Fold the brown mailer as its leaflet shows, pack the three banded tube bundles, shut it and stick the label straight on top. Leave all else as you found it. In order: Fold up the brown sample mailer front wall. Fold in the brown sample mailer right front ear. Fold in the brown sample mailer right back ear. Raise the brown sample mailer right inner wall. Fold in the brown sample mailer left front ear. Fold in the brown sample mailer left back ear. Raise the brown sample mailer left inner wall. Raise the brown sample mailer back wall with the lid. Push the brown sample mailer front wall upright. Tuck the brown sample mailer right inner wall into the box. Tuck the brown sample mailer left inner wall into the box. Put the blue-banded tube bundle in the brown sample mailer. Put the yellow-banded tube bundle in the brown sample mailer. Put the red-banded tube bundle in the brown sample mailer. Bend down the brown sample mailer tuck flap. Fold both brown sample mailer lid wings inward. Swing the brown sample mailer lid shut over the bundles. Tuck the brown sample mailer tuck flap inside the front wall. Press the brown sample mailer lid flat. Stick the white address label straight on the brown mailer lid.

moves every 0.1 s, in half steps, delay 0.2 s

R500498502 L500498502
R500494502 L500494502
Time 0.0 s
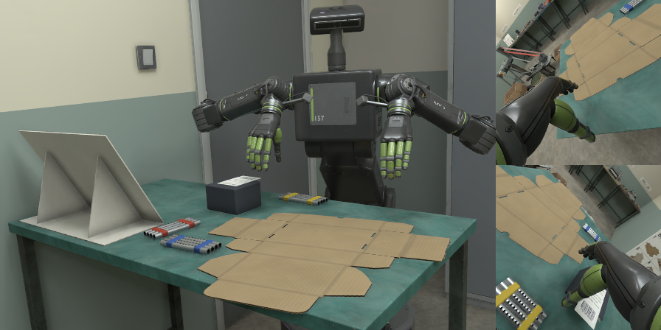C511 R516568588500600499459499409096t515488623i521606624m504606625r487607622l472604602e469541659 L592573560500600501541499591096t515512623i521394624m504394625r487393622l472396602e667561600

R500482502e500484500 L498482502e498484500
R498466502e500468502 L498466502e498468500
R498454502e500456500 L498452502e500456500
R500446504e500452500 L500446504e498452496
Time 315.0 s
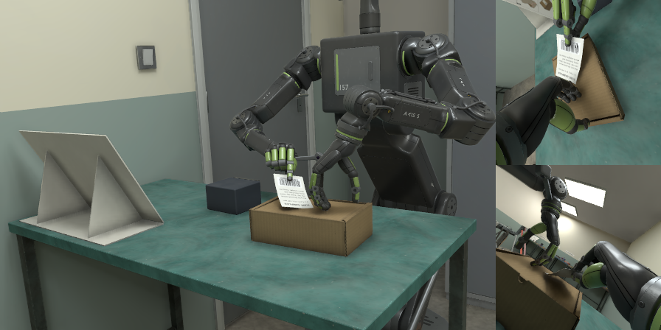C511 R523569541491550414494413451000t516540624i520549625m506545562r490543556l478541551e500552664 L552579514522597486591475467050t515486624i521421626m504421626r488420622l472418609e631541534

R500488497e493488493
R500488497e493488493
R500488497
R503488497t504516494
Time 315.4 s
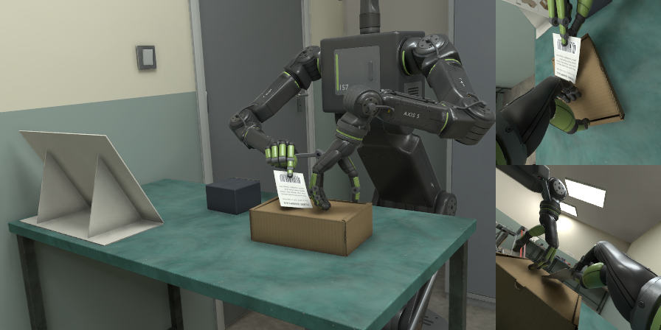C511 R524567540491550414495413451000t516540624i520549625m506545562r490543556l478541551e500550663 L552579514522597486591475467050t515486624i521421626m504421626r488420622l472418609e630541534

R501488496
R500488497
R500488497 Li500494500
R500486497
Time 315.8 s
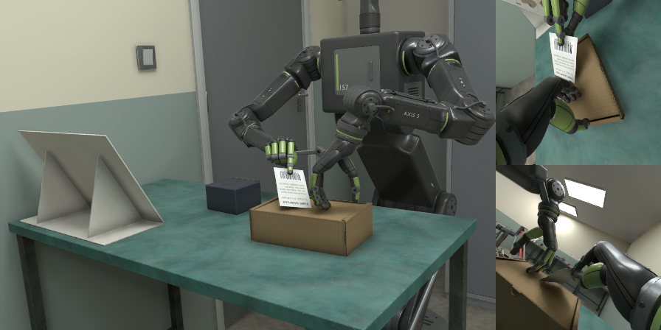C511 R524565539491550414494413451000t516540624i520549625m506545562r490543556l478541551e499549661 L552579514522597486591475467050t515486624i521421626m504421626r488420622l472418609e630541534

R500486497t505515494
R501490499
Li500495500
hold
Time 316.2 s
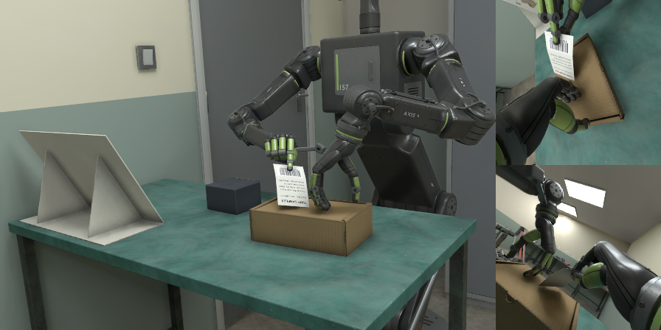C511 R524562538491550414494413451000t517540624i520549625m506545562r490543556l478541551e499548661 L552579514522597486591475467050t515486624i521421625m504421626r488420622l472418609e631541534

hold
R500492500501504499500 L503496503
R504486498500508497500 L504488501
R508482497500514497500 L503478497
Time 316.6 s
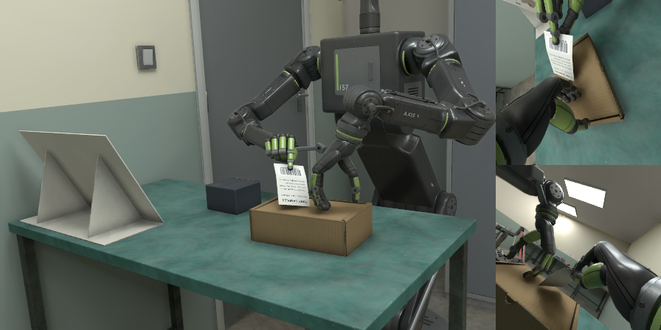C511 R524562538490550414494413451000t517540624i520549625m506545562r490543556l478541551e499548660 L552579514522597486591475467050t515486624i521420625m504421626r488420622l472418609e631541534

R510484496498520496500 L503472494501498499500i500503500
R514486494497526494500 L501474490504498498500i500504500
R515492493498532493500e536522462 L497480486506498497500i500504500
R515494490498534493500e542522457 L495482482506496497500
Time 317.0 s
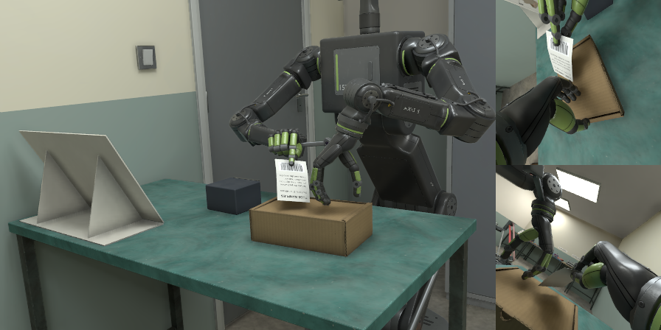C511 R525559536482550415485413453000t517540624i520549625m506545562r490543556l478541551e501549657 L552575513523596488591474468052t515486624i521418625m504421626r488420622l472418609e630540533

R515496490498534493500e550524457 L497484483506496497500
R515496490498534493500e556524456 L497486486506498497500
R514496491498534493500e560520455 L498486490
R515498490498534493500e561514453 L498490493501500499500
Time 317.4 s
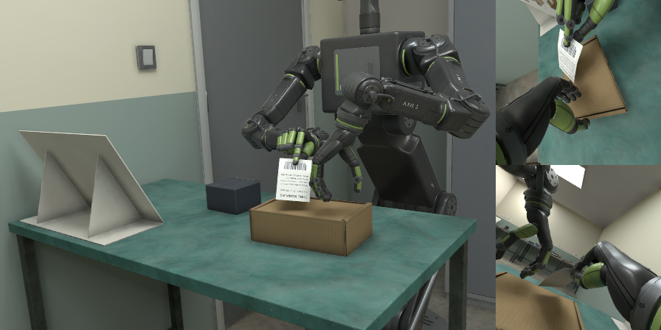C511 R528558534464550421469414459000t517540624i520549625m506545562r490543556l478541551e510554649 L552572509525596493591474469050t515486624i521420625m504421626r488420622l472418609e626537532

R515498490497532492500e556502448 L498490496503498500500
R514498488498534490500e553488442 L499492496
R513498490500532492500e550480442 L500492494501498499500
R513498493500528494500e543476450 L500492497
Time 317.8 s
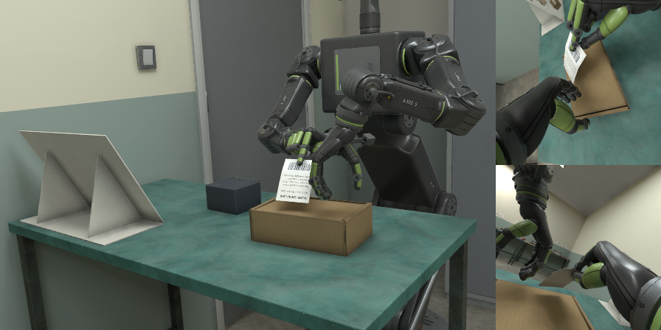C511 R530559532449552432454416470000t517540624i520549625m506545562r490543556l478541551e523557638 L551570507526596495591474469050t515486624i521420625m504421626r488420622l472418609e624535532

R510498496498522496500e533476457 L500494500501500499500
R504496498499514499500e519484474
hold
hold
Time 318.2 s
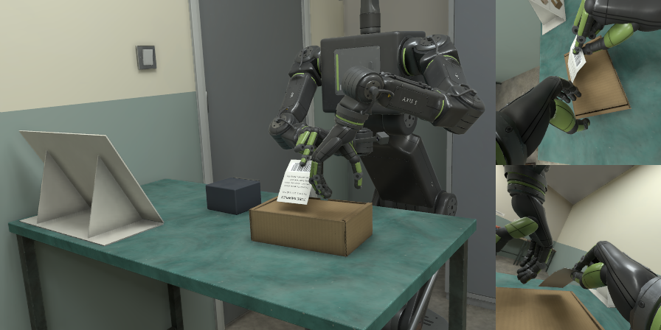C511 R532559530439554443446418480000t517540624i520549625m506545562r490543556l478541551e532552627 L551569505527596497591473469050t515486624i521420625m504421626r488420622l472418609e622534531

R500496503
hold
hold
hold
R499496501
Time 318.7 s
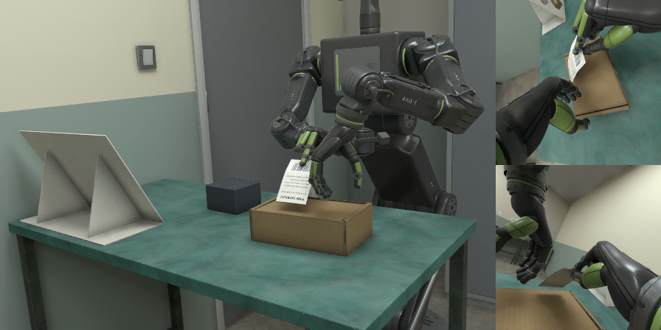C511 R532559530438554443446418481000t517540624i520549625m506545562r490543556l478541551e532552626 L551569505527596497591473469050t515486624i521420625m504421626r488420622l472418609e622534531

hold
hold
hold
R500506506497498497500 L493496504494502503500
R500514506497498494500 L485496505490502504500
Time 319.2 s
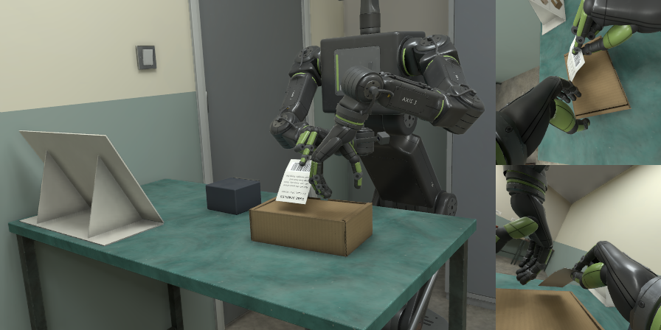C511 R532559530438554443446418481000t517540624i520549625m506545562r490543556l478541551e532552626 L551569505527596497591473469050t515486624i521420625m504421626r488420622l472418609e622534531

R500520508499498496500 L478496509486504506500
R502524513 L473498510483504506500
R506528514499498499500 L472500512485504505500
R509530517 L471502513487504505500
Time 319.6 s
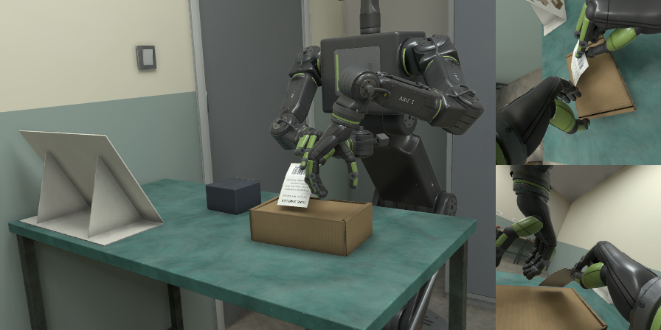C511 R532562530440555442444419481000t517540624i520549625m506545562r490543556l478541551e532553628 L548569506524597490591474469050t515486624i521420625m504421626r488420622l472418609e622534532

R509530517 L469506518493502504500
R510530515 L468512522
R507528513 L465514525499500501500
R506528511 L467514523
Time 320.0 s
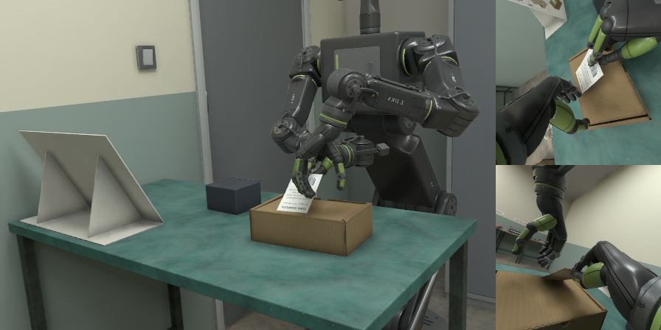C511 R534569533441555441444420481000t517540624i520549625m506545562r490543556l478541551e533557630 L541570508521596481592474469050t515486624i521420625m504421626r488420622l472418609e620536533

R504524510e507502501 L471512522
R504516507e504500498 L478508517
R502508504 L487502510
R502502504
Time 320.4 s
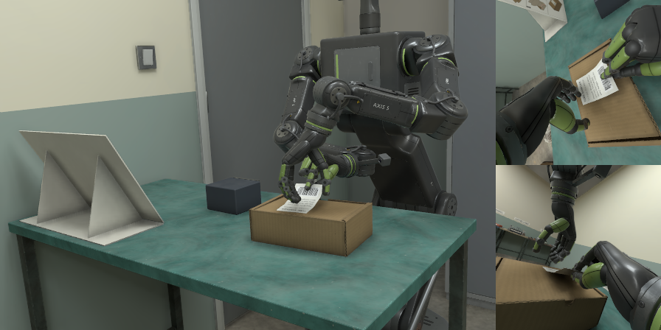C511 R535575535441555441444419481000t517540624i520549625m506545562r490543556l478541551e535559632 L534574512520596480592474469050t515486624i521420625m504421626r488420622l472418609e614537535

L500496503
hold
hold
hold
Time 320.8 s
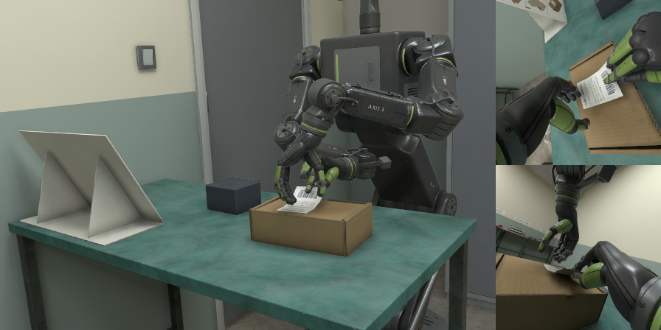C511 R535577535441555441444420481000t517540624i520549625m506545562r490543556l478541551e535559632 L533574513520596480592474469050t515486624i521420625m504421626r488420622l472418609e613537535

hold
R502498504
hold
hold
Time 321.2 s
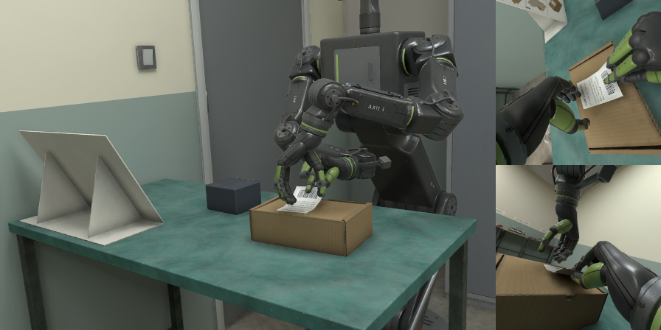C511 R535577535441555441444420481000t517540624i520549625m506545562r490543556l478541551e535559632 L533574513520596480592475469050t515486624i521420625m504421626r488420622l472418609e613537535

hold
L502502507
L503508511
L505512515
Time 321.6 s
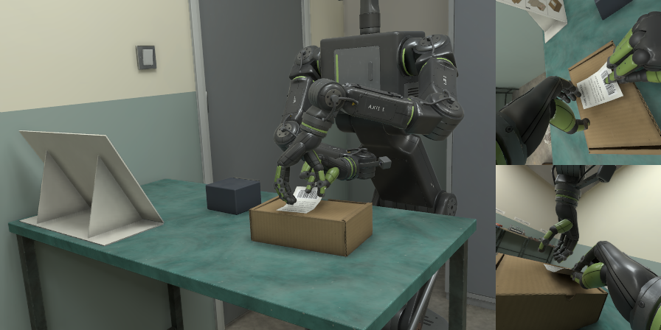C511 R535577535441555441444420481000t517540624i520549625m506545562r490543556l478541551e535559632 L533575513520596480592475469050t515486624i521420625m504421626r488420622l472418609e613537535

L505512518
L505510518
L503510514
hold
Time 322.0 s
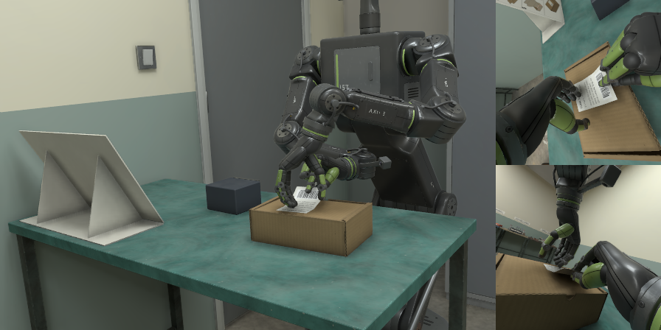C511 R535577535441555441444420481000t517540624i520549625m506545562r490543556l478541551e535559632 L533578516520596480592475469050t515486624i521420625m504421626r488420622l472418609e614539536

L502500504
hold
hold
hold
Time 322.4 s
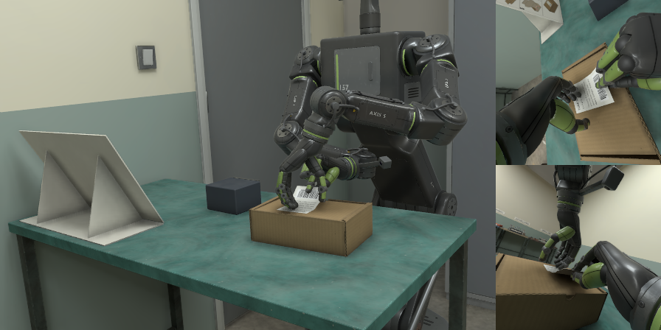C511 R536577536441555441444420481000t517540624i520549625m506545562r490543556l478541551e535559632 L534579517520596480592475469050t515486624i521421625m504421626r488420622l472418609e615541536

L500502503
hold
L501504501
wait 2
R497494503t503508497i499493497 L501506501
R496490502t499500500i500501500
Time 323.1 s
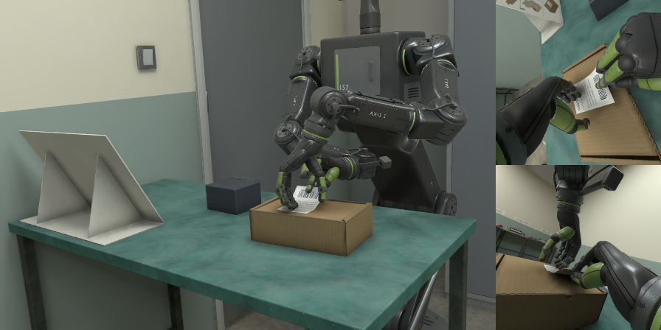C511 R536577536441555441444420481000t517540624i520549625m506545562r490543556l478541551e535559632 L534579517519596480592475469050t515486624i521422625m504421626r488420622l472418609e615541537

R493490502t500498500i500502501 Li501498501
R493492502t500497500i501505502
Rt500491499i500515501m500499503r500499502l500499501 Li501497501
Rt498488499i498520501m500499506r500497503l500499504
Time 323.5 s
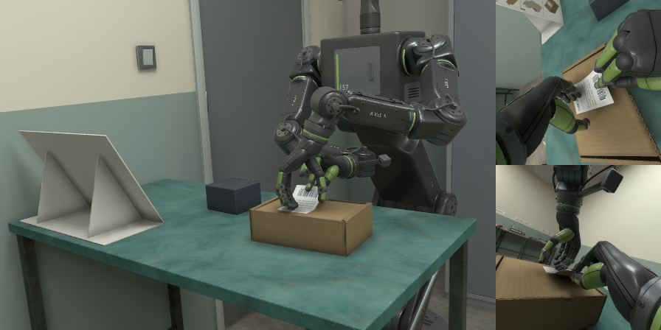C511 R535575535441555441444420481000t517537625i520549625m506545562r490543556l478541551e535559632 L533579517519596481592476469049t515486624i521422625m504421626r488420622l472418609e615541537

Rt497488499i497511499r500498506l500499503
Rt497491499i497503499m500500506r500499504l501499505 Li500496501
R501496501t498495500i497497500m500500506l501499504
Ri498498500m500499505r500500502l501499504 Li500495500
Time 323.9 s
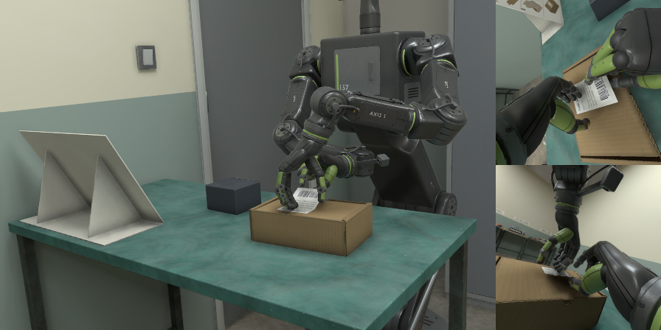C511 R534575535441555441444420481014t516526624i519566626m506544568r490540559l478540554e534559632 L533579517519596481592476469049t515486624i521423625m504421626r488420622l472418609e615541537

Rt499500501m500500502r500500502l500500502 Li500494500
Rt499502500m500500501r500500502
Rt500503500r500500502l500500501 Li500494500
Rt500503500r500500502
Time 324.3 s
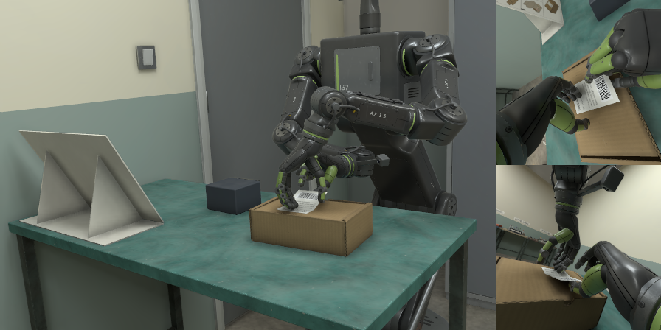C511 R534575535441555441444419481017t514521624i516563626m506544573r490540563l479539559e534558632 L533579517519596481592476469049t515486624i521422625m504421626r488420622l472418609e615541537

R501498504t501503500r500500502 Li500494500
R504498510t501503500
R507498515
R513496521t499502500 Li500493501
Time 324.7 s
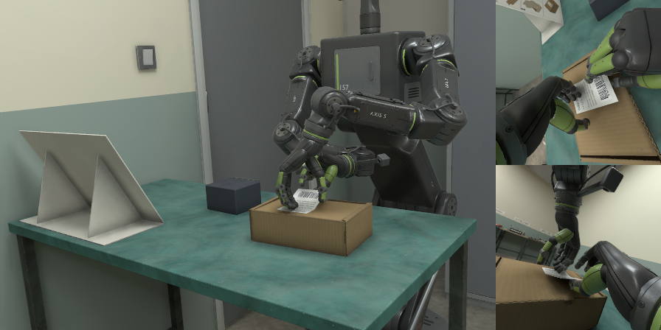C511 R535575535441555441444420481014t514524624i516563626m506544574r490540566l479539560e534559632 L534579517519596481592476469050t515486624i521422625m504421626r488420622l472418609e615541537

R517494525t498502500 Li499493501
R518494528
R519494526 L503506500497500497500i499493501
R516494524t499502500
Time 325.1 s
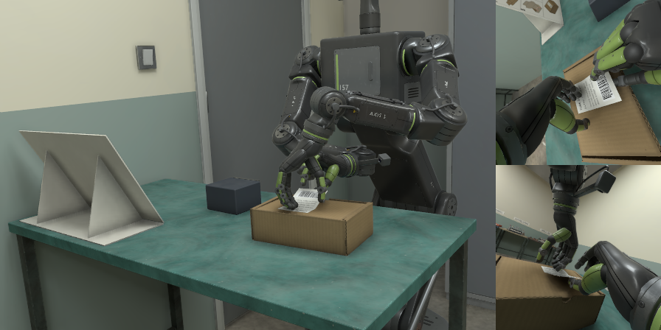C511 R536575538441555441444419481012t517526625i516563626m506544574r490540566l479539560e534560634 L533579518519596481592476469050t515486624i522422625m504421626r488420622l472418609e615541537

R510498518t500503500
R507500515
R504498513 Li499494500
R502498507
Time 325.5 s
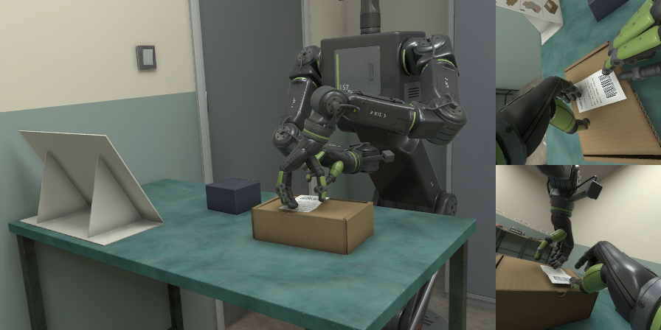C511 R540574543441555441444419481010t515529625i516563626m506544574r490540566l479539560e534562636 L534579518519596480592475469050t515486624i521421626m504421626r488420622l472418609e615541537

L501506501
R501498501
hold
Li500494500
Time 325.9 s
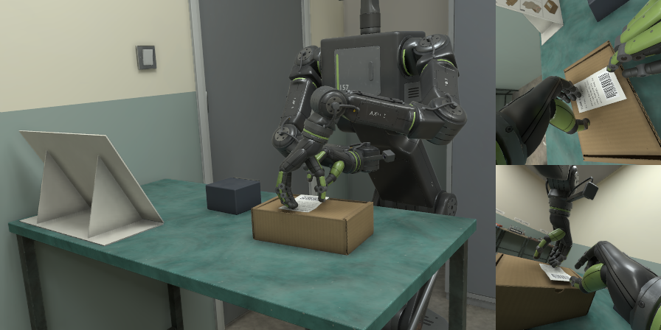C511 R540574545441555441444419481008t515530625i516563626m506544574r490540566l479539560e534562637 L534579518519596480592475469050t515486624i521421626m504421626r488420622l472418609e615541537

hold
R499498501
hold
Li500494500
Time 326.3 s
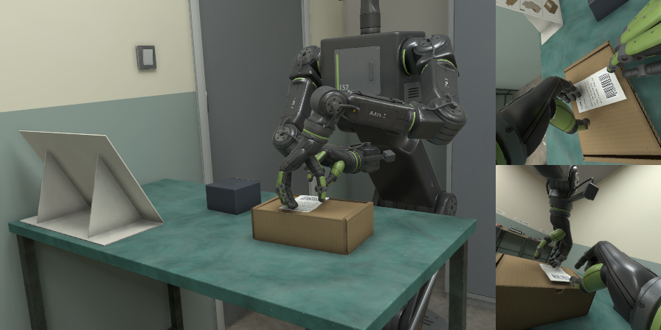C511 R541574545441555441444419481008t515530625i516563626m506544574r490540566l479539560e534562637 L534579518519596480592475469050t515486624i521421625m504421626r488420622l472418609e615541537

hold
hold
hold
R506506511
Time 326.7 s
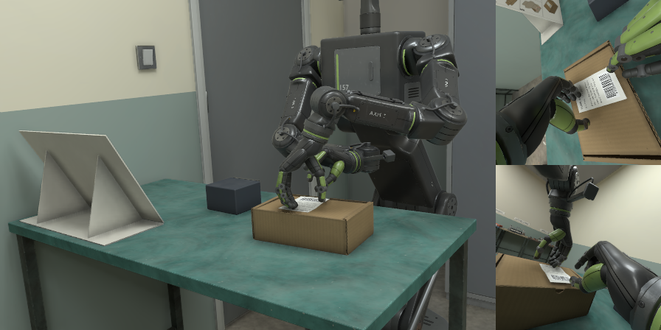C511 R540574544441555441444419481008t515530625i516563626m506544574r490540566l479539560e534562637 L534579518519596480592475469050t515486624i521420625m504421626r488420622l472418609e615541537

R513514521e517520519
R519522526e526530528
R519528526e522526524
R513536518 Li500495501
